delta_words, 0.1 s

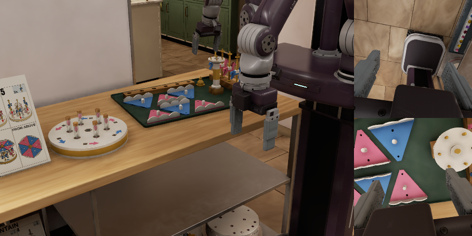R 112 440 1747, -12 97 21, 89 1 46, 94. L 164 423 860, 0 100 0, -58 0 81, 94. Base. Camera 1466, -1 40 92, 100 2 0

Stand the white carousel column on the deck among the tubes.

R right 40 down 4 away 39 tipaway 1 cw 7 L right 0 tipaway 0 B500500500
